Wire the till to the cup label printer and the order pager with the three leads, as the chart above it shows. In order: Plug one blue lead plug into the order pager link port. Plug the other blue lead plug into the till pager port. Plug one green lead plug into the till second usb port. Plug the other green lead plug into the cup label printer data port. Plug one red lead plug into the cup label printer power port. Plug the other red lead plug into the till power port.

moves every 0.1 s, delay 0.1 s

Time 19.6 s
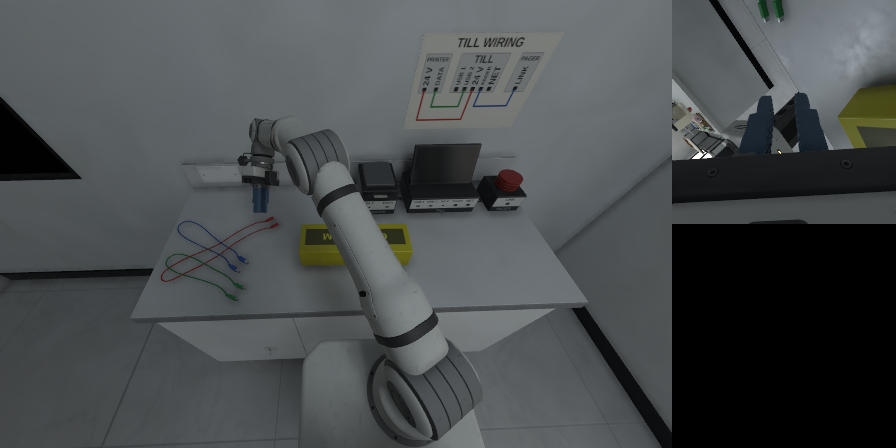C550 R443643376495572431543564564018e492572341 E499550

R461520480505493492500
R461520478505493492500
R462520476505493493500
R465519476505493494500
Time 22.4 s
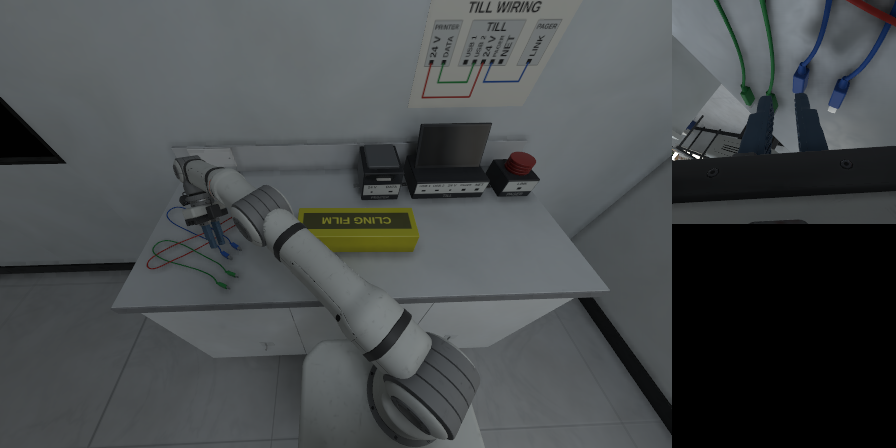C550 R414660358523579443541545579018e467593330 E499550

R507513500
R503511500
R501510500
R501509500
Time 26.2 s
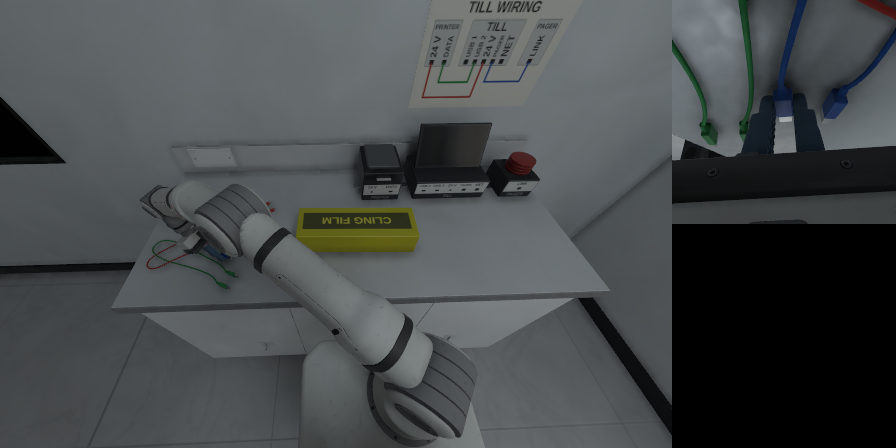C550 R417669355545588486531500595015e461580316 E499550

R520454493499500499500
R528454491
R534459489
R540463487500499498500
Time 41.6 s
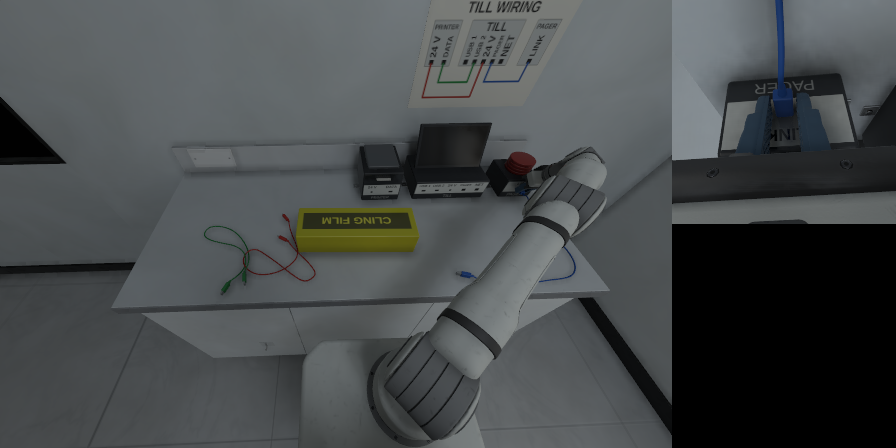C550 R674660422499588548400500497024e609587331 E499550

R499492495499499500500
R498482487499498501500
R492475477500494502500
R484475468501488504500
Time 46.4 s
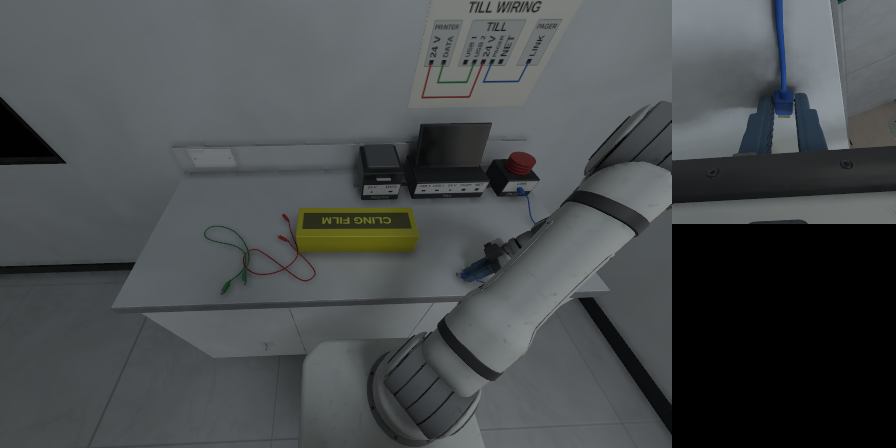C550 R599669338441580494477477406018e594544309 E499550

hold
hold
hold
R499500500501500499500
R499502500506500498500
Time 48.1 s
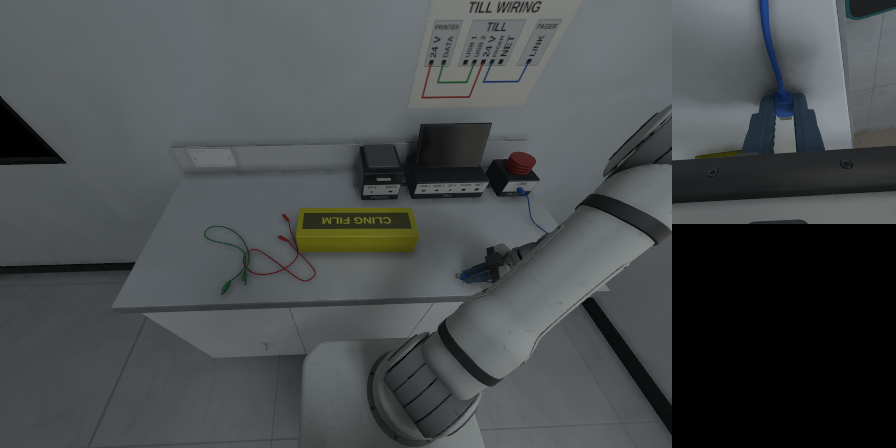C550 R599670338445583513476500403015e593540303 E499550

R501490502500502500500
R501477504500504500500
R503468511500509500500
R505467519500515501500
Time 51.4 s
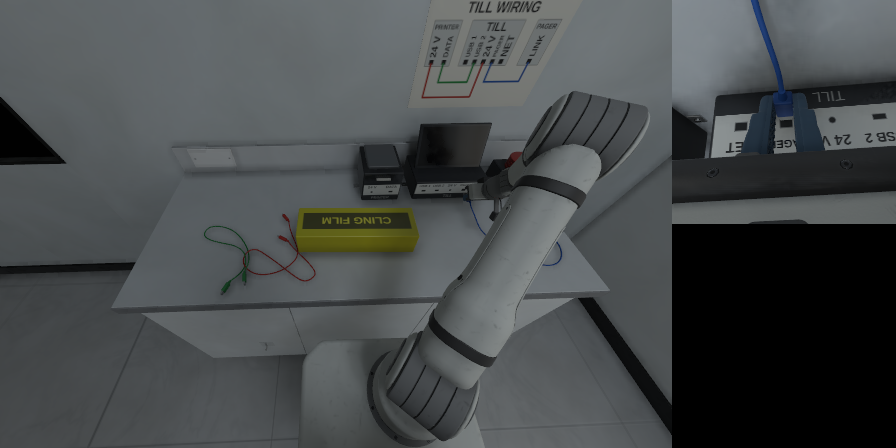C550 R622660412498582557400500497015e583547324 E499550

R500500505
R500500505
R500500505
R500499506
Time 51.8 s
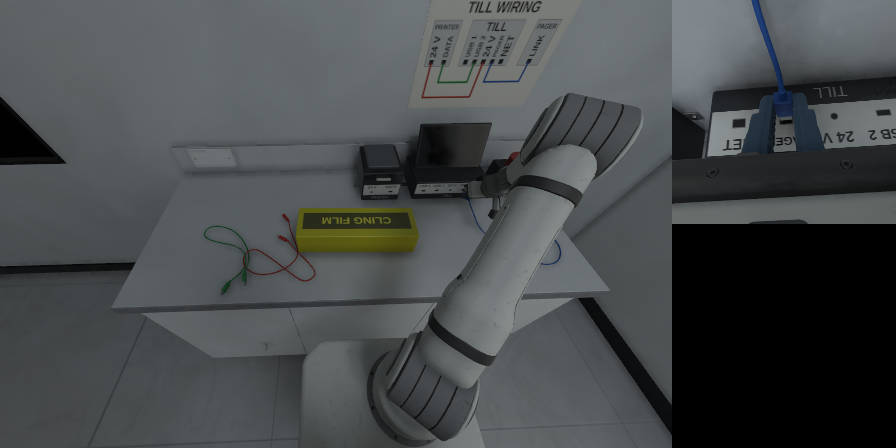C550 R622660414498582558400500497015e583548325 E499550

R500499506
R500500505
R500500505
R500499505
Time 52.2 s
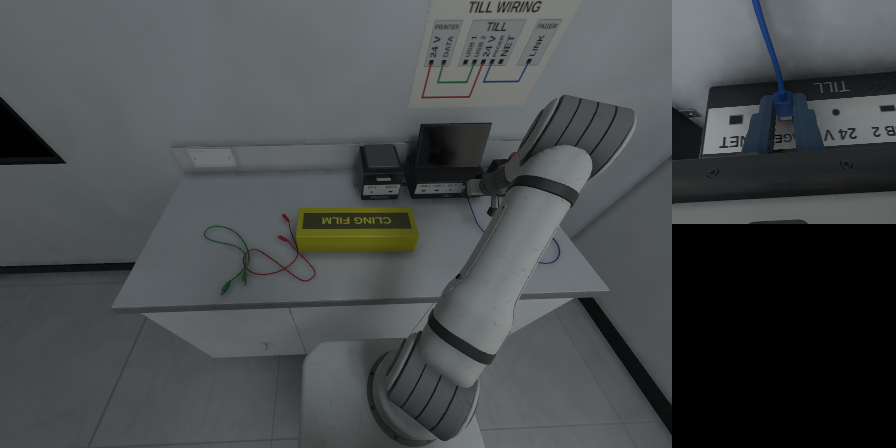C550 R622660416498582557400500497015e583549326 E499550

R500499506
R500499507
R500499508
R500499509
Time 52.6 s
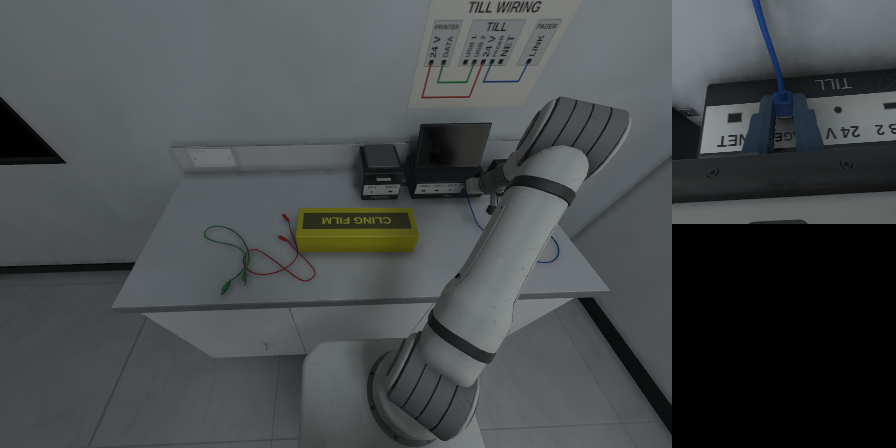C550 R622660418498582557400500497015e583550327 E499550

R500499510
R500499511
R500499510
R500499512
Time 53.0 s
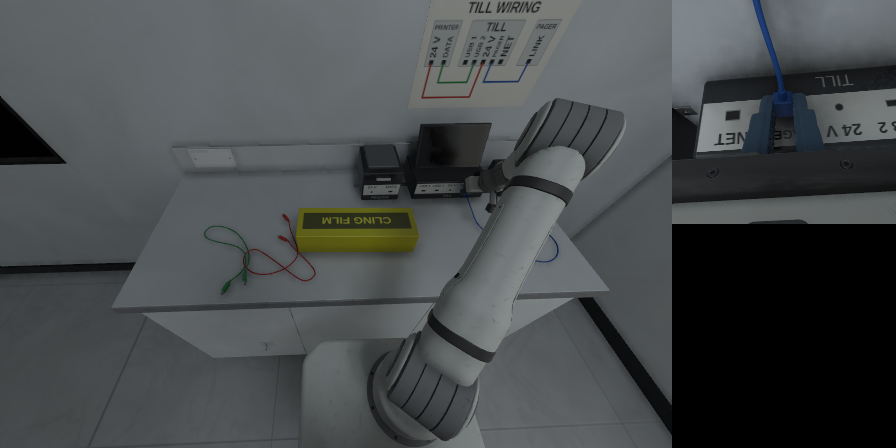C550 R622660420498582556400500496015e583551328 E499550

R500500501501500500500
hold
hold
hold
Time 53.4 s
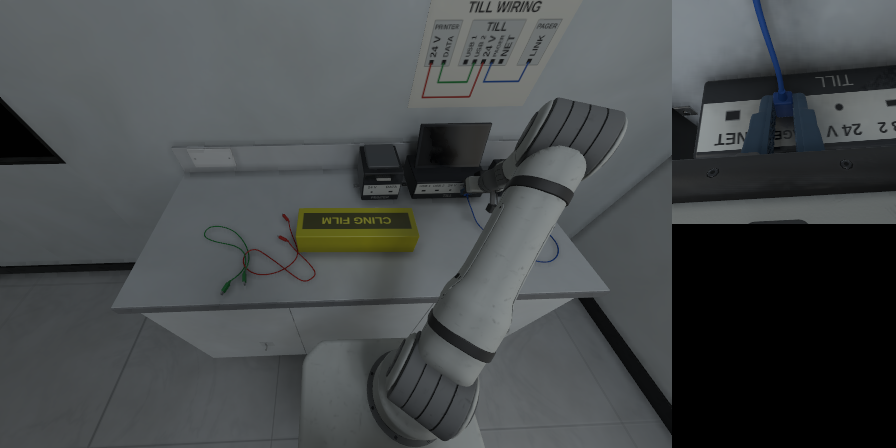C550 R622660419498582557400499497015e583551328 E499550

hold
hold
R500499500501500500500
R500499498
hold
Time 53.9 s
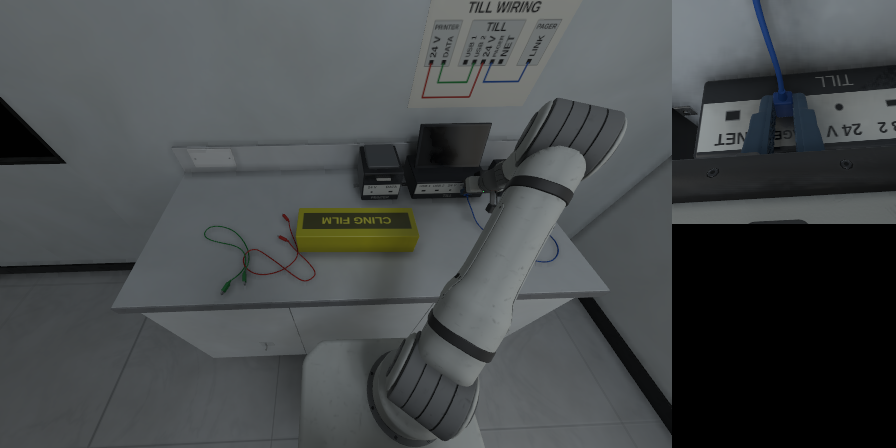C550 R622660419498582557400499497015e583551328 E499550

hold
R500499499
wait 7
R500499500500500500510
R500499500500500500509
hold
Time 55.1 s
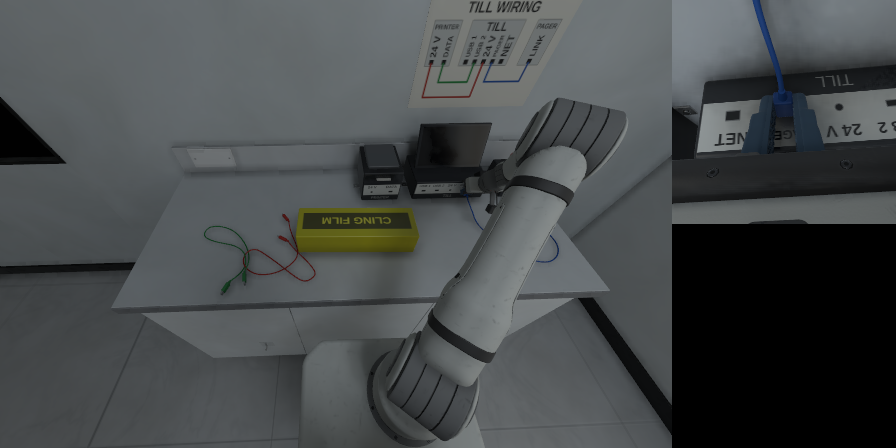C550 R622660419498582557400499497015e583551328 E499550

hold
hold
R500493497
R500481492500498500500
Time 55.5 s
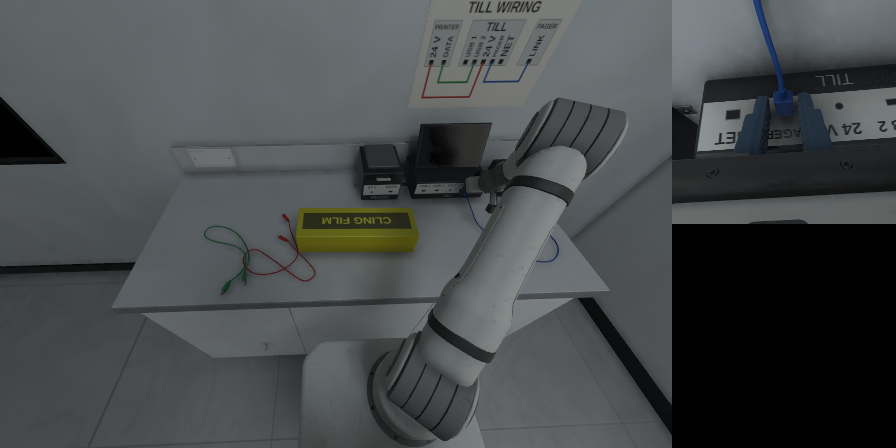C550 R622660419498582557400500497024e583551328 E499550

R497466487500494501500
R494456483500488502500
R485455480500484503500
R473460478499482503493
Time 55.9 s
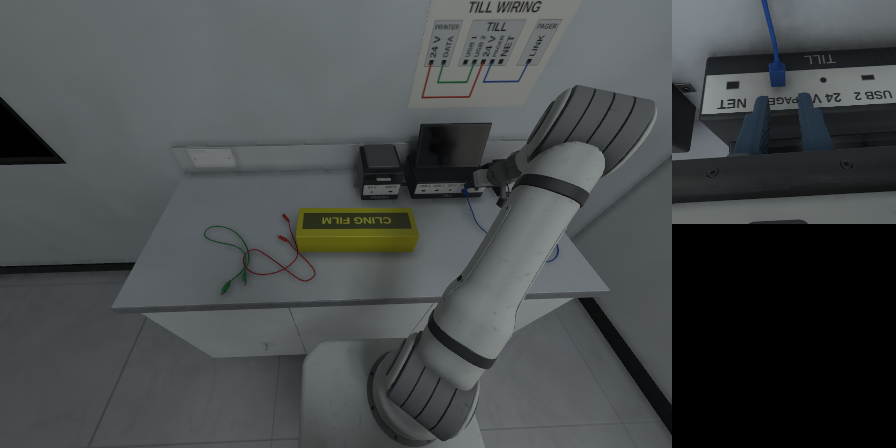C550 R621647414491582557401498487024e581543321 E499550

R461470478499482503500
R452482479499482503500
R447493480498481503500
R445499481498481503500
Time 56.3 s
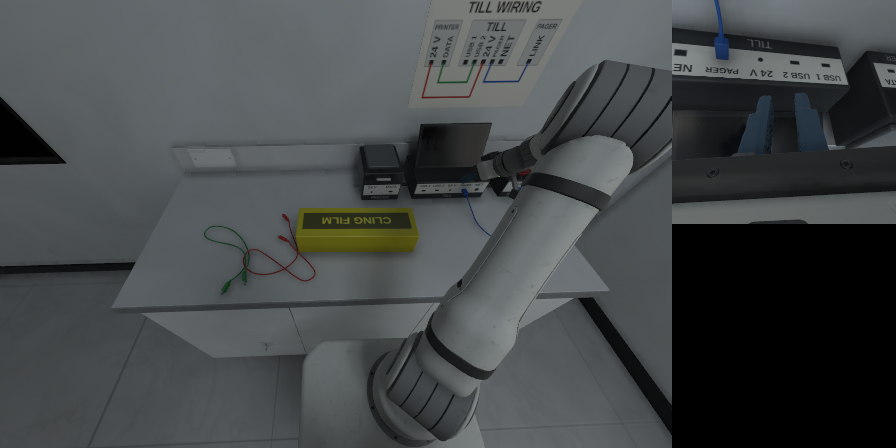C550 R608634406476581553406495465019e574534312 E499550

R445501481498481503500
R445501481498481503500
R445502480498481503500
R446502480497481503500
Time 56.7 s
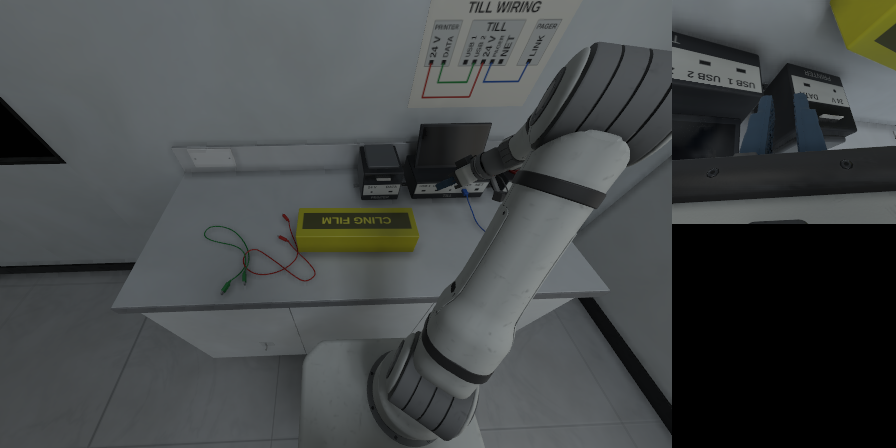C550 R582633397458582540422490438017e567530309 E499550

R446501480497481503500
R446502480497481503500
R446502480497481502500
R447501480497481502500
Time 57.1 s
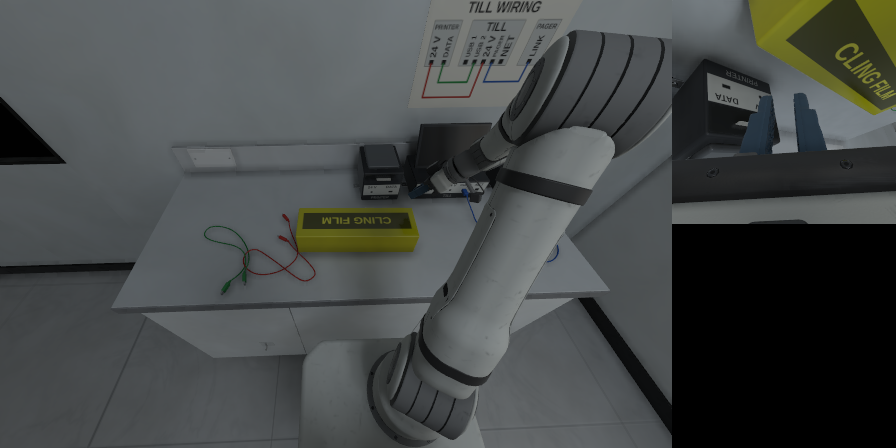C550 R561634389447581525440485422017e560528309 E499550

R448501480497482502500
R448501480497482502500
R448501480497481502500
R449501480497481501500
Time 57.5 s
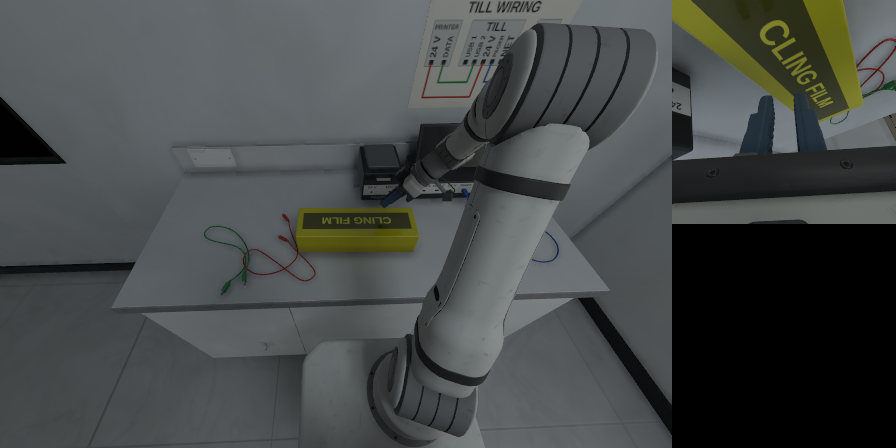C550 R535635379440580504467480408017e552527309 E499550

R449501480497482501500
R449501480497482501500
R450501479497482500500
R450501480497482500500
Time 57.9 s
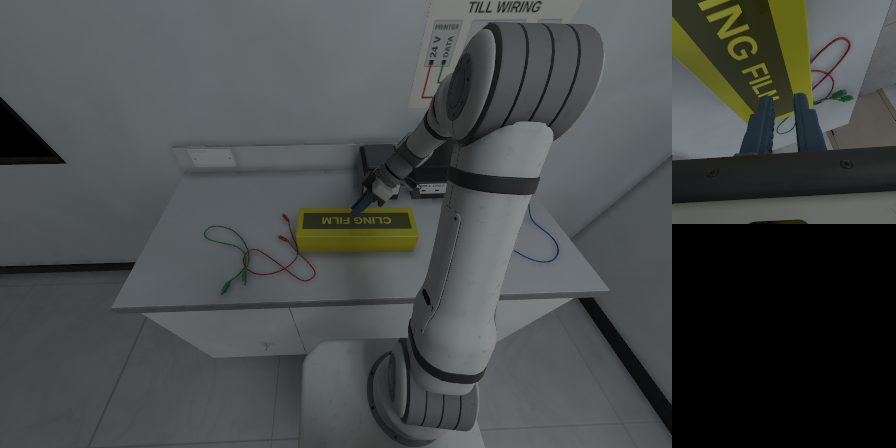C550 R513635371442579484494475403017e543527311 E499550

R450501480497482500500
R450501481496482500500
R451501481497482500500
R451501481497481500500
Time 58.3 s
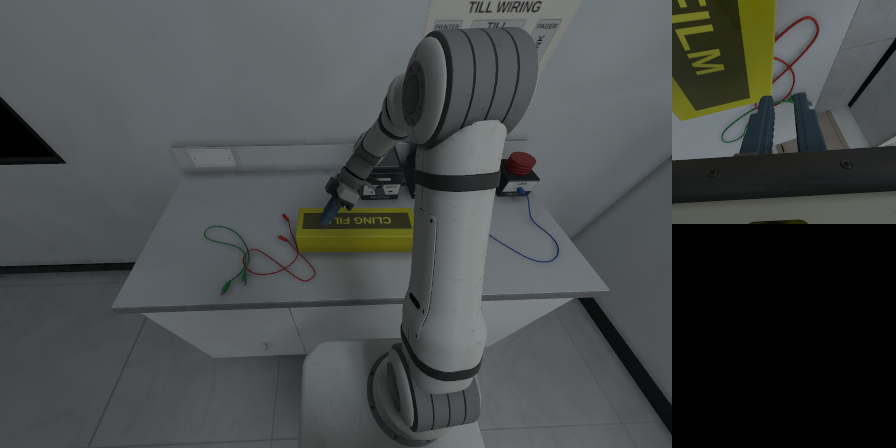C550 R494636363448579467517471406017e532529313 E499550

R451501480497482500500
R451501481497482499500
R452501481497482499500
R452501482497482499500
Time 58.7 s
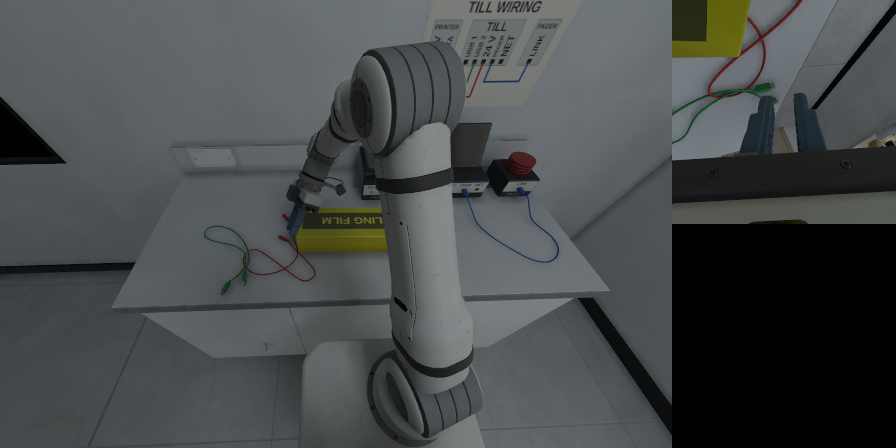C550 R470637353463577449544466417017e519532316 E499550

R452501482497482499500
R452501482498482498500
R452502482498482498500
R453505481498482498500
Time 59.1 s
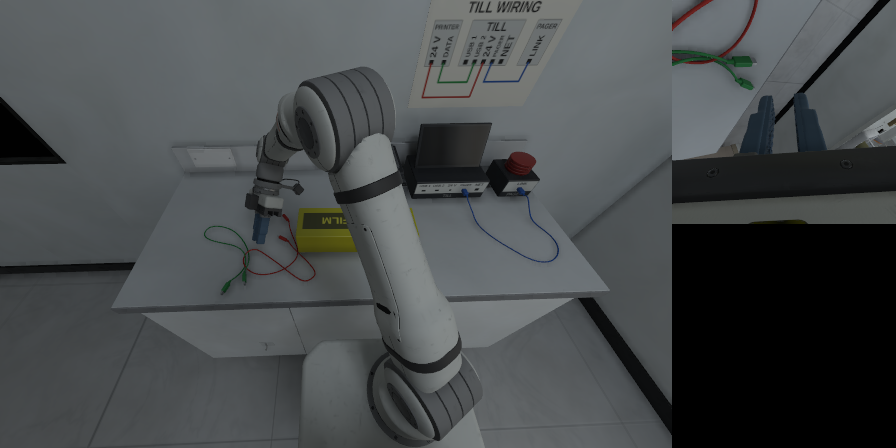C550 R449637345481576438564462434017e503540318 E499550

R456513481498483498500
R461523482498483498500
R470534483498482498500
R481543485498483498500
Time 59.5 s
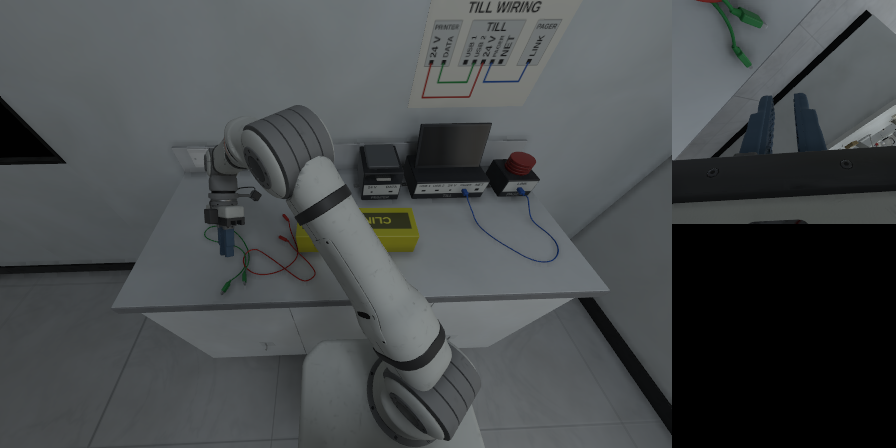C550 R430643337502574433578457454017e485552319 E499550

R490541488499487499500
R496532493500493500500
R499519496500497500500
hold
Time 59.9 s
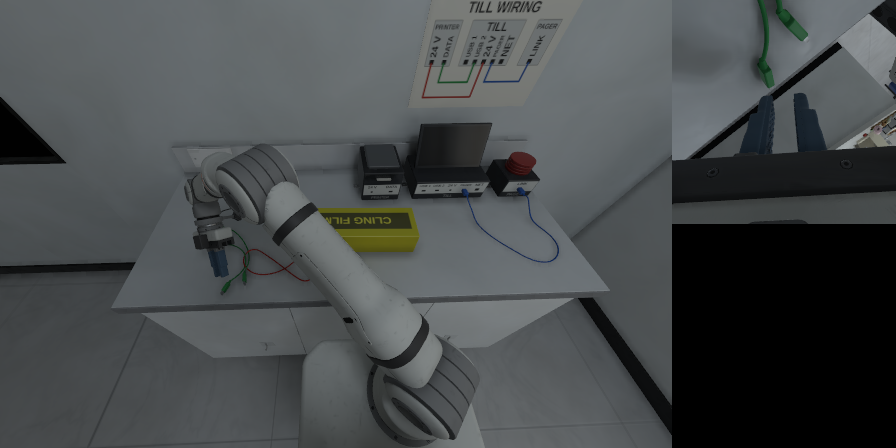C550 R424658332516573433584455471017e474565320 E499550

R500501500
hold
hold
R498503497
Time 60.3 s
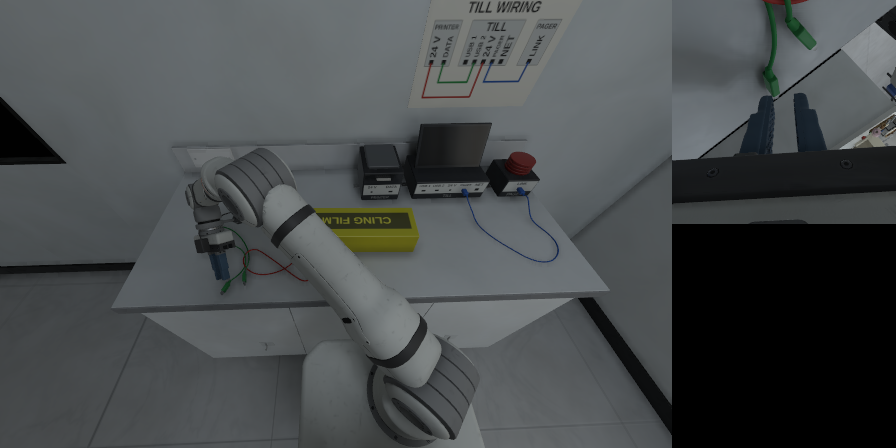C550 R424661332517573434585455472017e473567321 E499550

R493509493
R493512494500501500500
R496511497
R500509500
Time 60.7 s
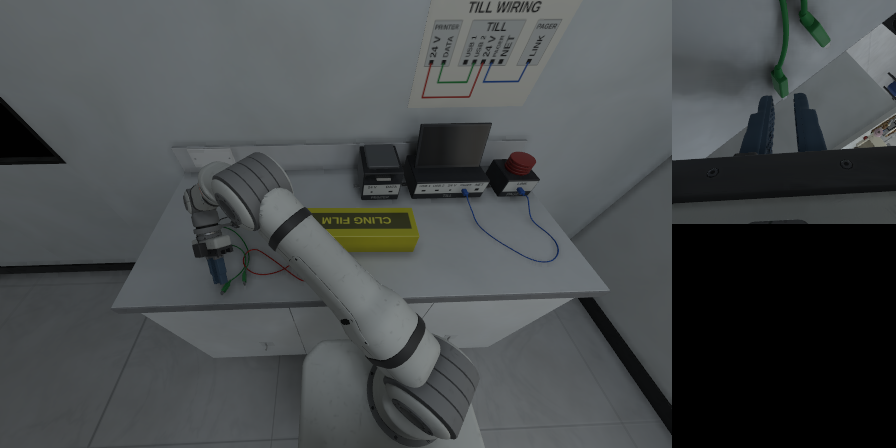C550 R422665330517573434584454472017e471569320 E499550

R501507500
R502504500
R504503499
R505503499
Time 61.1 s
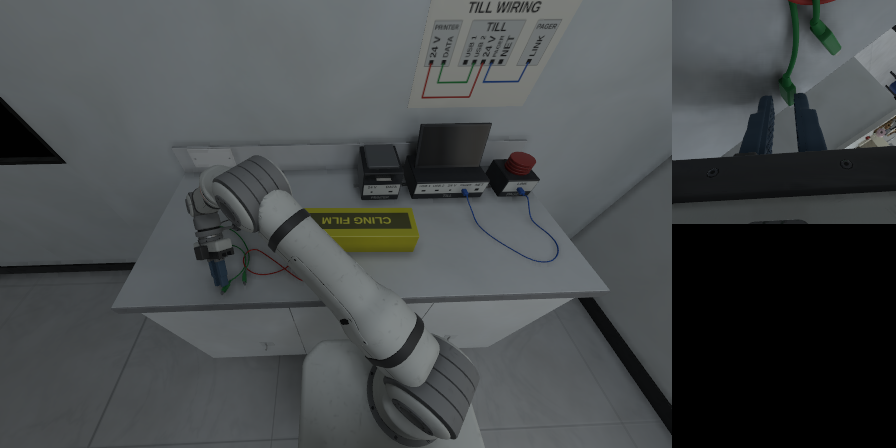C550 R422667330517573433584455471017e470570321 E499550

R505503498
R504503499
R504503499
R503503499502500504500
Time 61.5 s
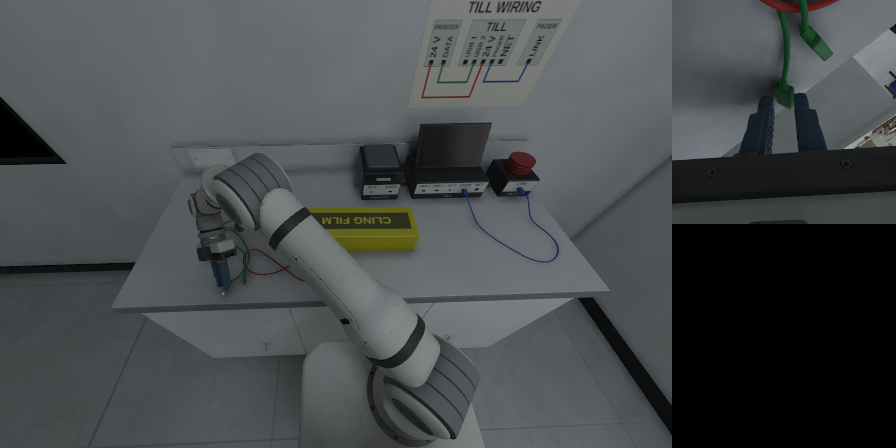C550 R424667329517572433584454472017e471569321 E499550

R502502500504500510500
R501502500505500514500
R500502500505500515500
R500501500504500511500
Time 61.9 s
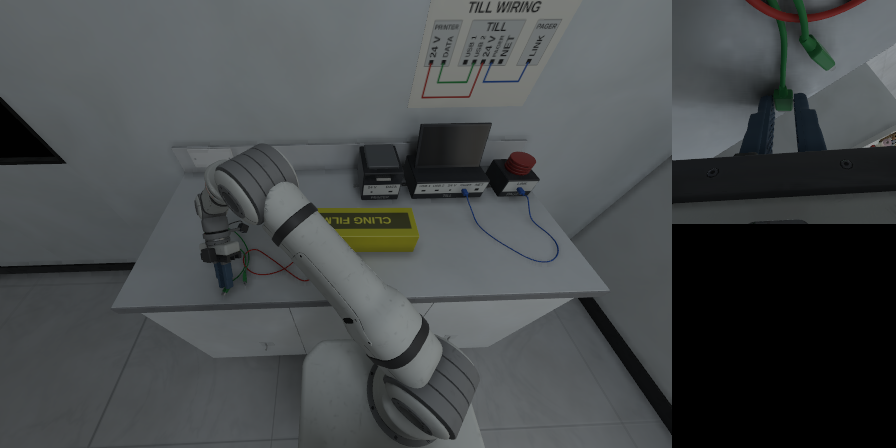C550 R425668329507577437589467470017e474563320 E499550

hold
R500500500
R500500500500500500497
hold
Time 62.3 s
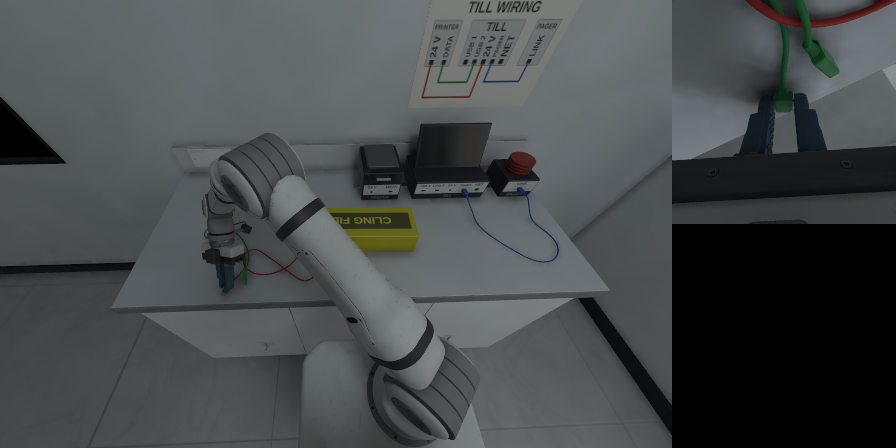C550 R425669329500580439592476469017e477560319 E499550

hold
hold
hold
R500500500502500504500
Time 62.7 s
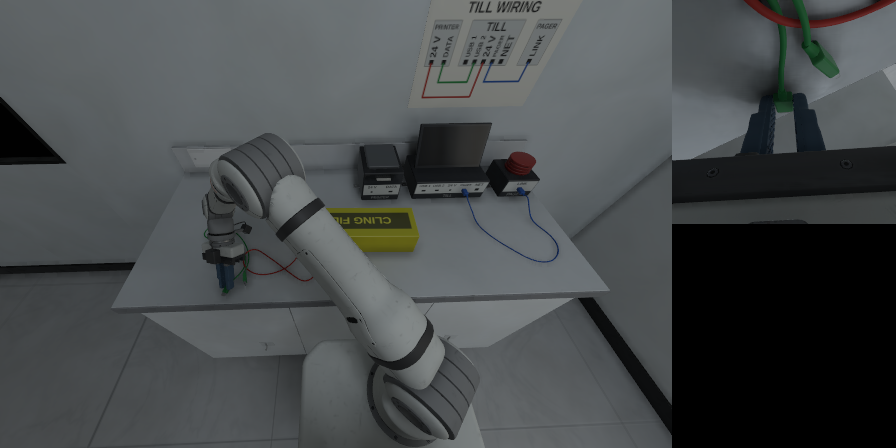C550 R425669329500580439592476469016e477560319 E499550

R500502500504500510500
R501503499505500513500
R501503500505500514500
R501503500504500511500
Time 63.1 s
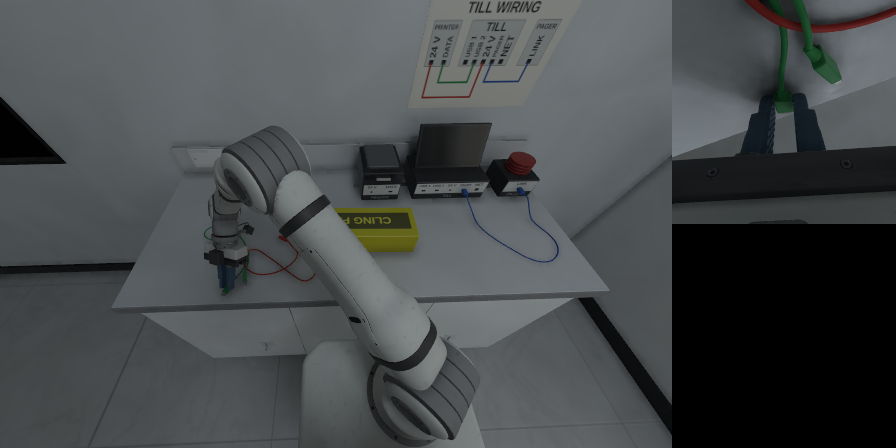C550 R425669329492581442594487468016e480556318 E499550

hold
hold
R500502500500500499492
R500501500500500500492
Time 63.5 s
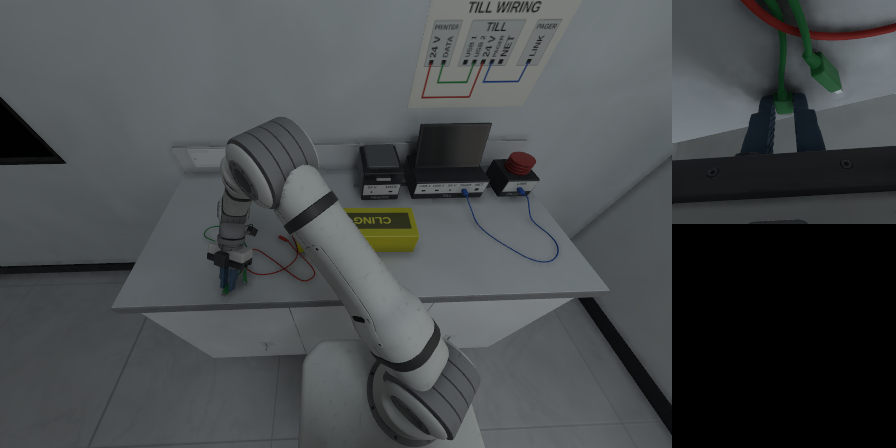C550 R425670329481582446595500468016e482553317 E499550

R500501500500500500492
hold
hold
hold
R500490500
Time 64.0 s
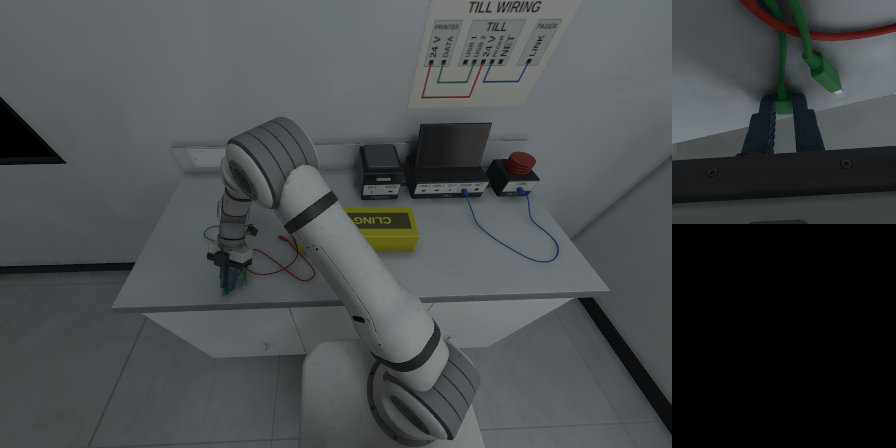C550 R425670329481582446595500467015e482553317 E499550

R500477500
R500461500500502500500
R500450502500505500500
R500445504499507500500
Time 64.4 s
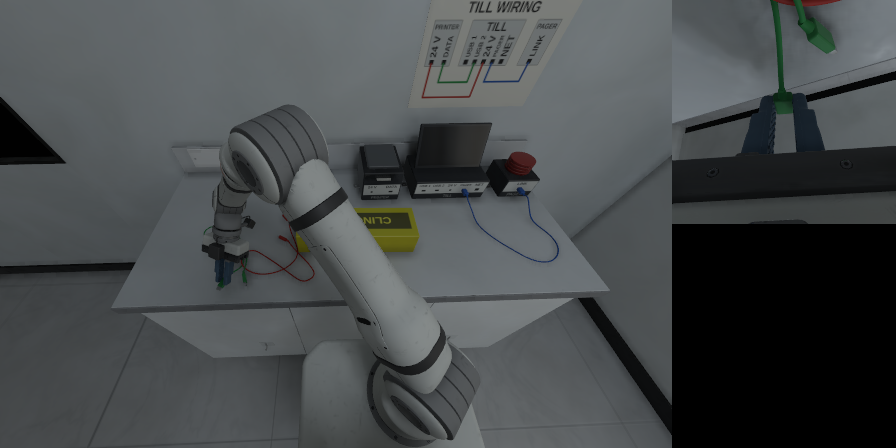C550 R425660329481582446594500466015e486548314 E499550

R500446504499509500500
R500446505500510500500
R500446505500511500500
R500446506499512500500
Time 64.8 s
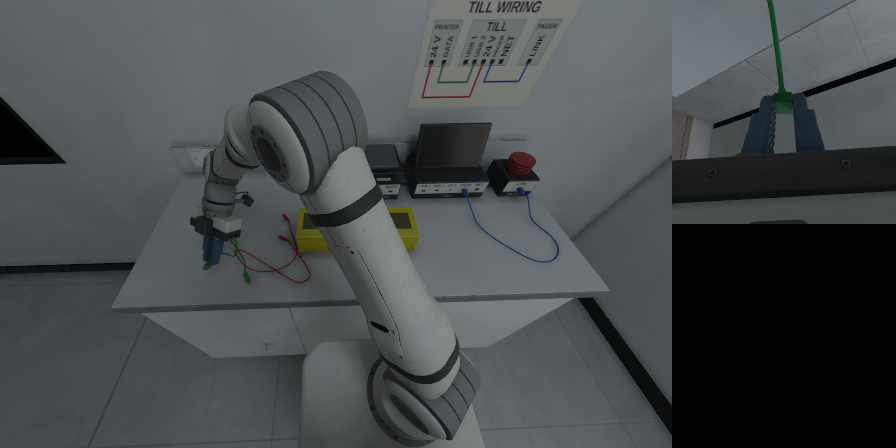C550 R425634331472582450588500452015e496536307 E499550

R499447507499513500500
R500446507500513500500
R500446507500513500500
R500446506500514500500
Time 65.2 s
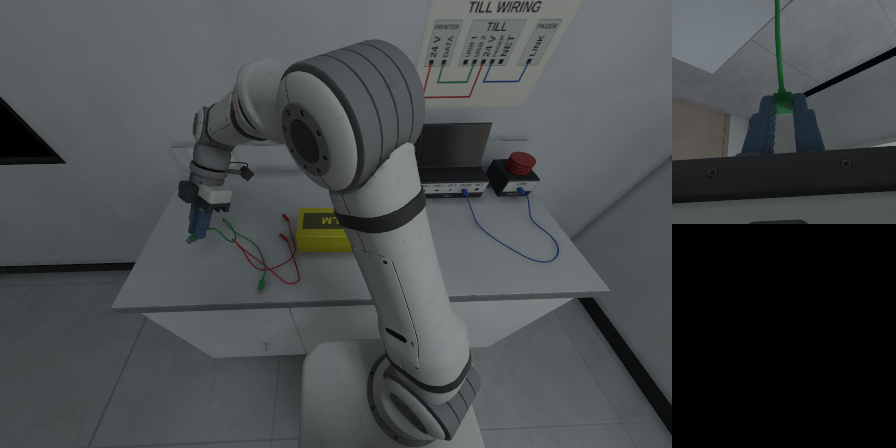C550 R425610334463582456577500436015e506528299 E499550

R500447507500514500500
R501446507500513500500
R501446508500514500500
R503447508499515500500
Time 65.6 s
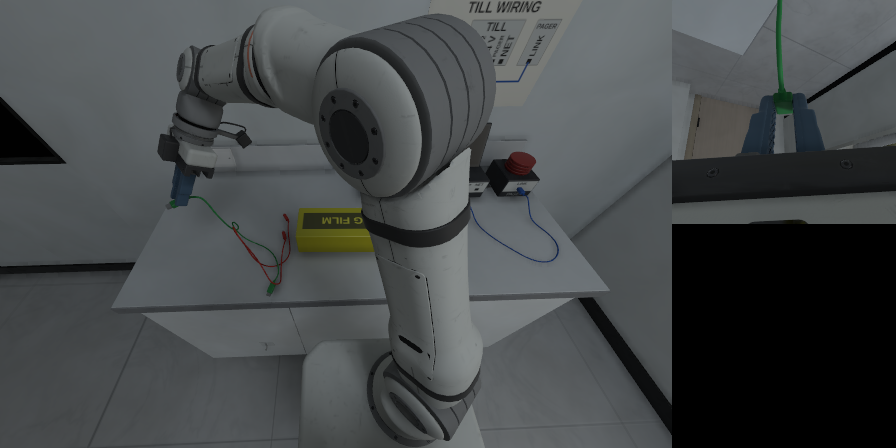C550 R425587337455582465562500421015e514523292 E499550

R504446507500515501500
R505446507500515501500
R507447506500515500500
R509448507500516500500
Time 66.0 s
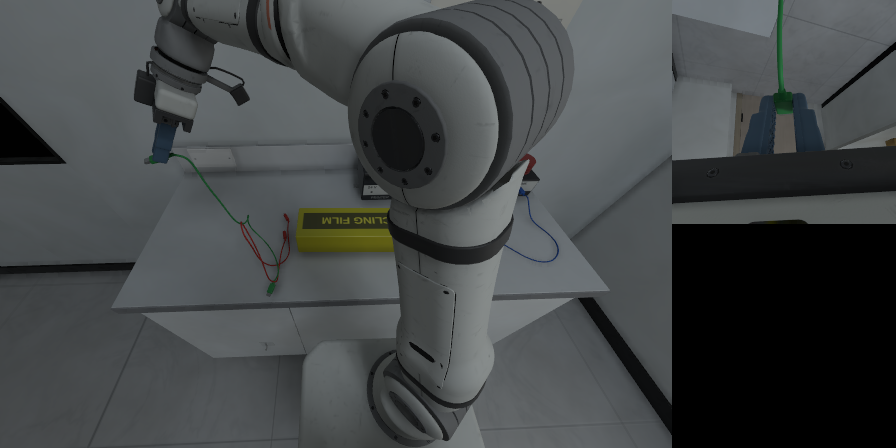C550 R427566340448582474545500411015e520520286 E499550

R510447507500517500500
R511448506500517500500
R512448506500518500500
R515448506500518500500
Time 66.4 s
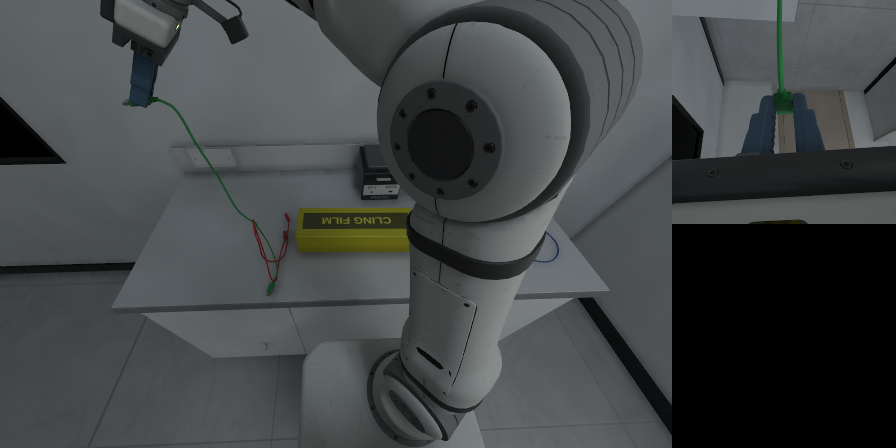C550 R431543343444582488521500402015e524518282 E499550

R516449506500518500500
R516450506500518500500
R516452506500518500500
R513462505500514500500
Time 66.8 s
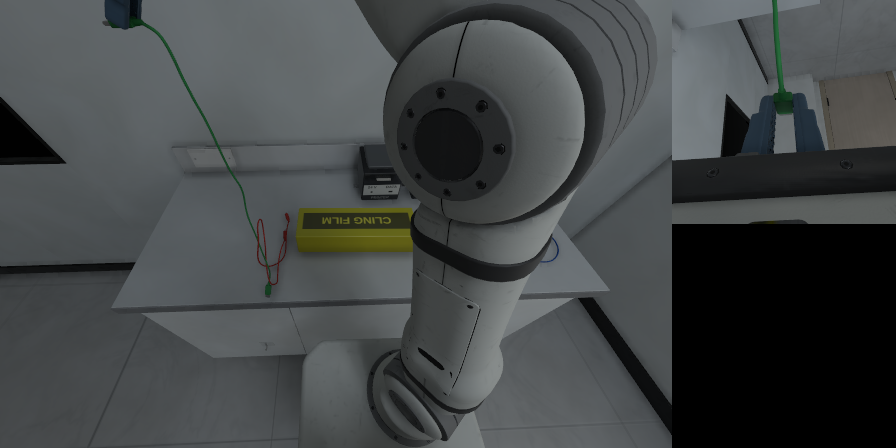C550 R439518346443582506490500401015e525518282 E499550

R509474504500510500500
R504487502
hold
hold
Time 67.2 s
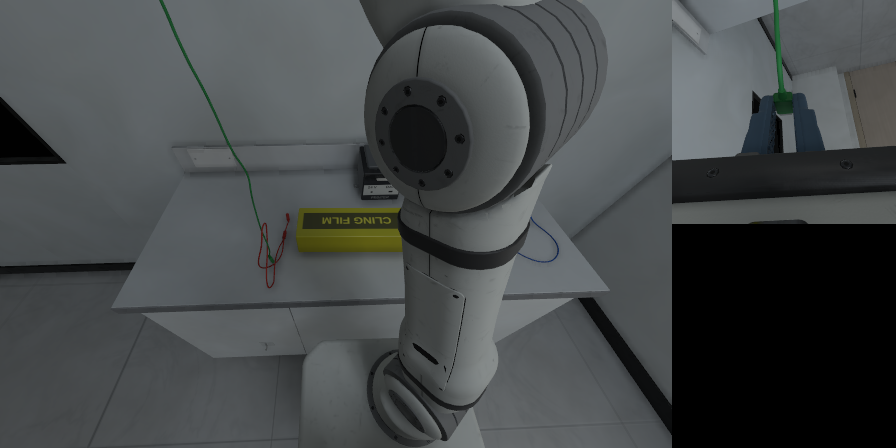C550 R443508347444582513478500403015e522519285 E499550

hold
hold
hold
hold
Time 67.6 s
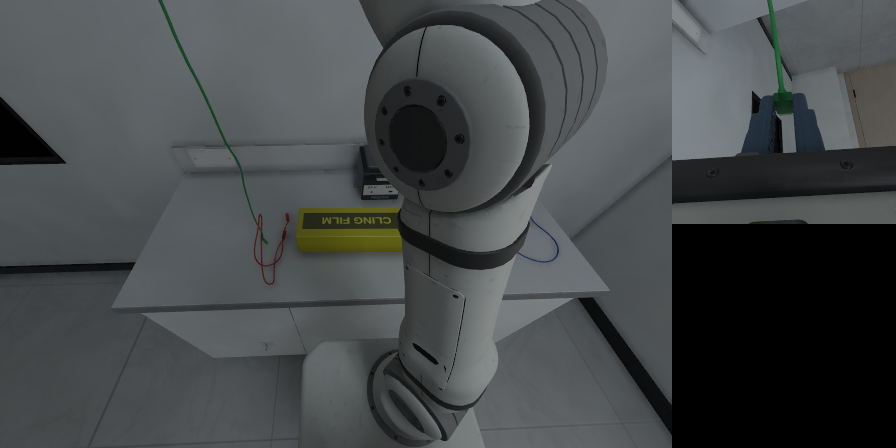C550 R442509347444582513478500402015e522519285 E499550

hold
hold
hold
hold
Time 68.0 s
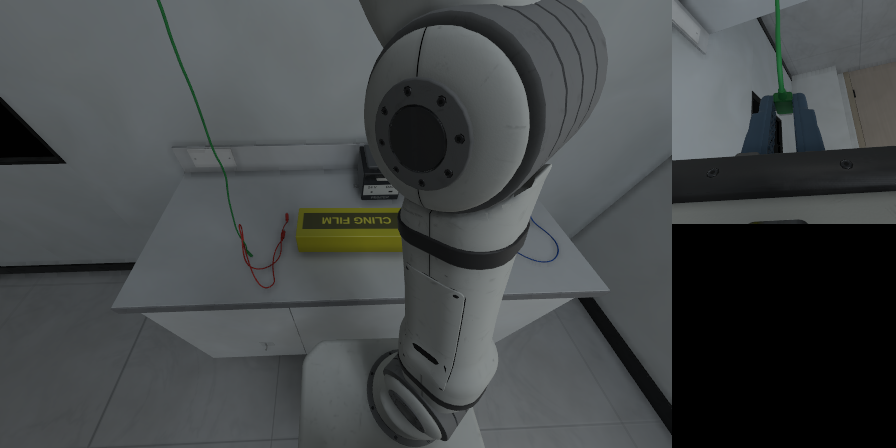C550 R442509347444582513478500402015e522519285 E499550

hold
hold
hold
hold
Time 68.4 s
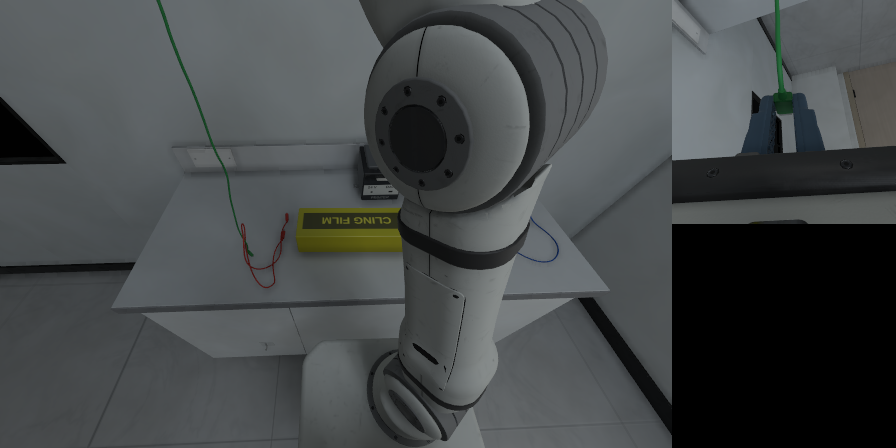C550 R442509347444582513478500402015e522519285 E499550

hold
hold
hold
hold
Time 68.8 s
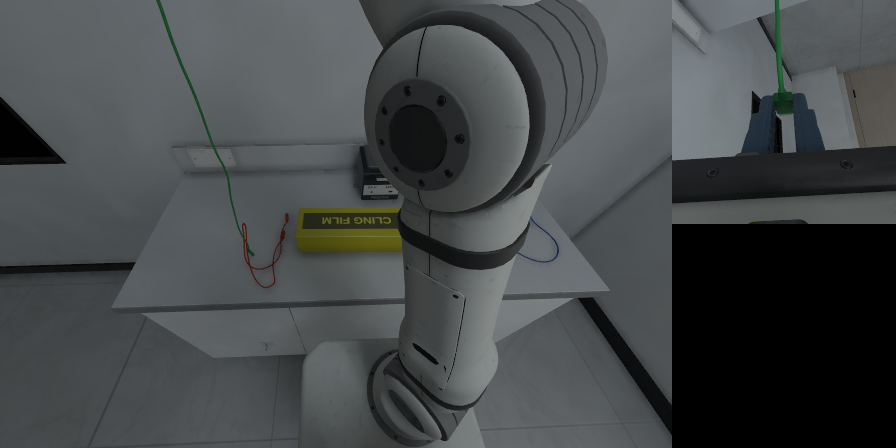C550 R442509347444582513478500402015e522519285 E499550

hold
hold
hold
hold
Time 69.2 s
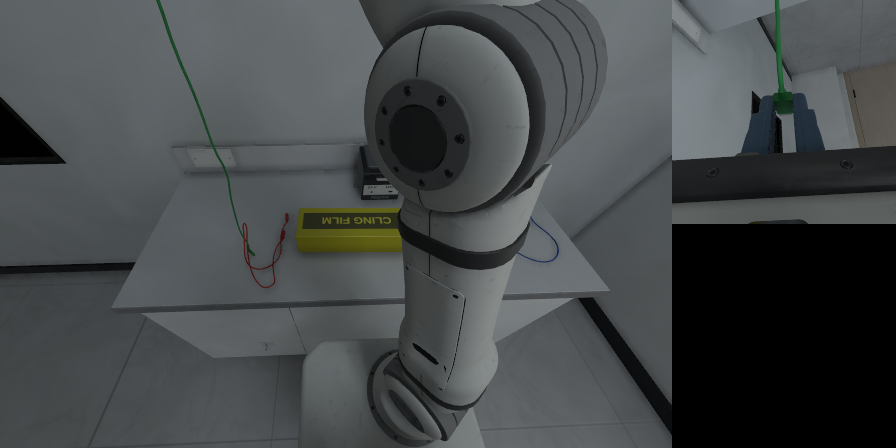C550 R442509347444582513478500402015e522519285 E499550

R501491500501502503500
R501482501502504507500
R503472501503506510500
R504465502504508513500
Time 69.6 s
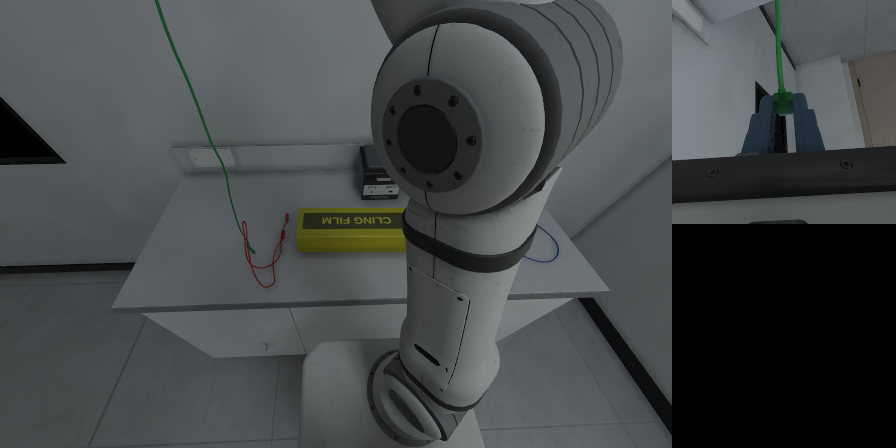C550 R443505347440579515475500403015e523519284 E499550

R506462503504508514500
R507462502505508514500
R507462503505509513500
R509462503506510513500
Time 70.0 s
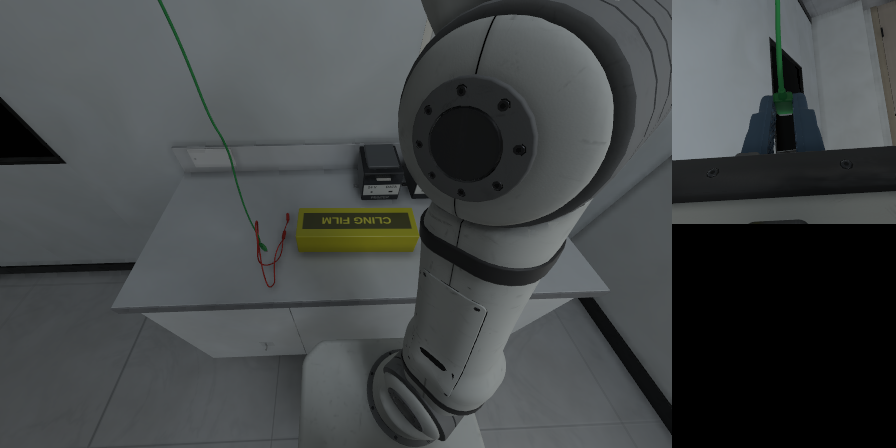C550 R445489348429565527464500407015e527518281 E499550

R510463504506510513500
R511464503506509512500
R509471502505507509500
R506481502504505506500
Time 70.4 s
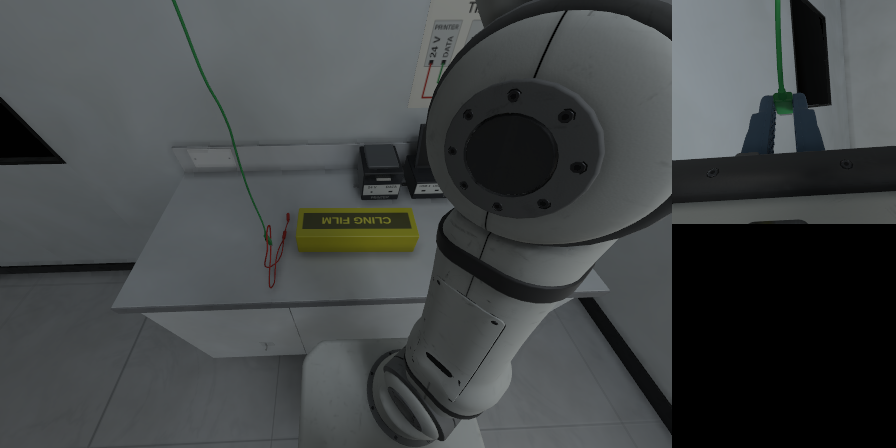C550 R450472350423546544450500413015e530517278 E499550

R504490501
R501496500501501501500
R499500500
hold
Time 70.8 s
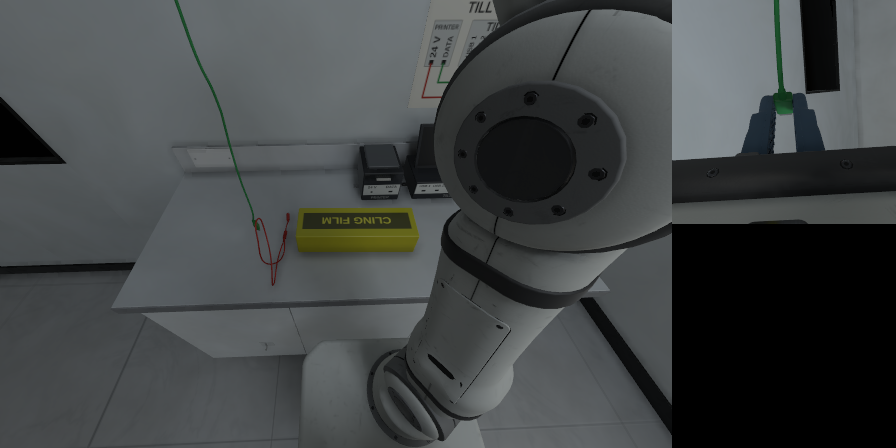C550 R451468350423542548447500415015e531517276 E499550

hold
hold
hold
hold
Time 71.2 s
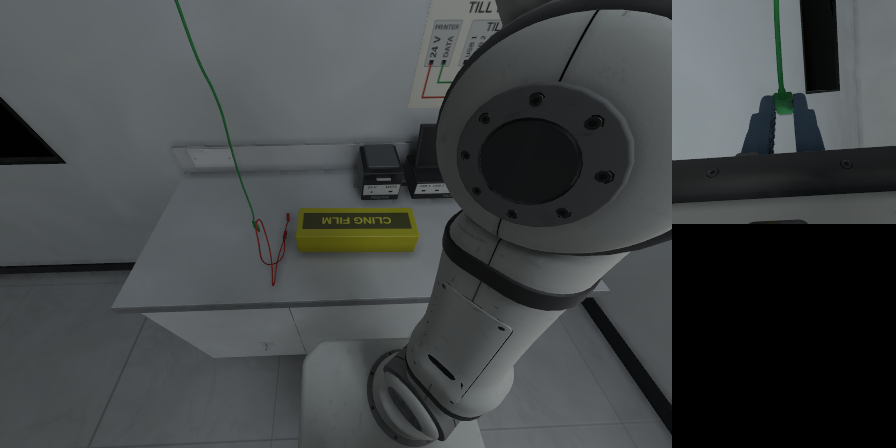C550 R451468350423542548447500415015e531517276 E499550

hold
hold
hold
hold
